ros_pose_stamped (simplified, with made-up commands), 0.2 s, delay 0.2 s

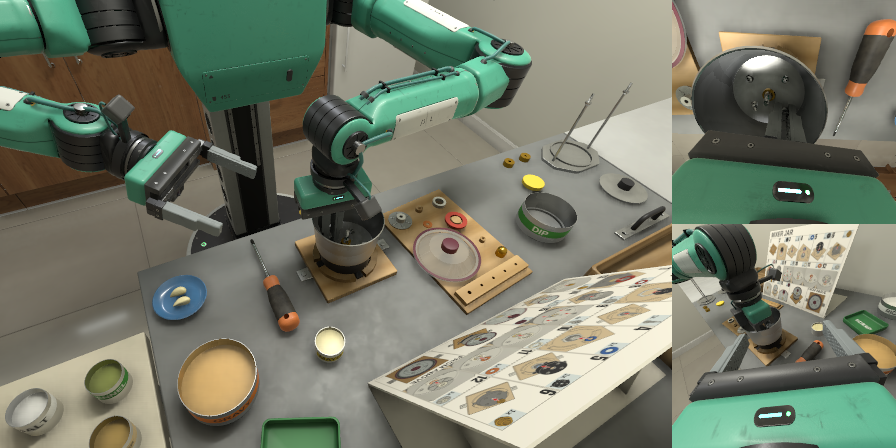R 509 -167 182, 63 73 -26, 76 -65 0, 110. L 537 -21 64, 0 0 -100, -13 -99 0, 8. Base. Camera 906 -230 550, -58 35 -74, 46 89 6
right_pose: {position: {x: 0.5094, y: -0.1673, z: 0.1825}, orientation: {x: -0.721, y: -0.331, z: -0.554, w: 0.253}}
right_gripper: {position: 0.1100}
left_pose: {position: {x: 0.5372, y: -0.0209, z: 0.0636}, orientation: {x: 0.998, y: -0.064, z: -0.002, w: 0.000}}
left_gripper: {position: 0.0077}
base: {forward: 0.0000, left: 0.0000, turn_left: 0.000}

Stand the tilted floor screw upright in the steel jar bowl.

right_pose: {position: {x: 0.5095, y: -0.1672, z: 0.1824}, orientation: {x: -0.721, y: -0.331, z: -0.554, w: 0.252}}
left_pose: {position: {x: 0.5370, y: -0.0211, z: 0.0629}, orientation: {x: 0.936, y: 0.353, z: 0.000, w: -0.002}}
left_gripper: {position: 0.0000}
